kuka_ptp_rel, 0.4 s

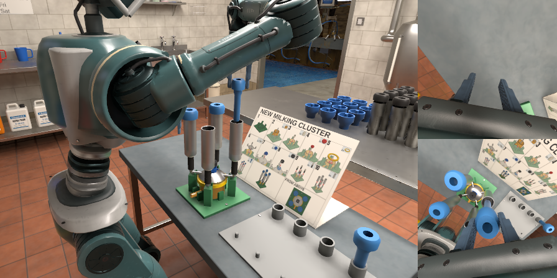R joints 117 24 -95 97 -64 93 23, 414 -55 409, -1 0 -100, 77 -64 -1, 42. L joints 93 72 -117 116 80 -68 -82, 369 330 134, 0 0 -100, 79 -62 0, 46. Torso joints 434. Base. Camera -132 -722 601, 50 76 -40, 84 -55 1

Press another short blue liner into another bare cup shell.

R: PTP_REL {A1 -3.81, A2 0.69, A3 -2.31, A4 3.26, A5 -4.04, A6 -4.19, A7 1.37}
R: GRIP(39.5)
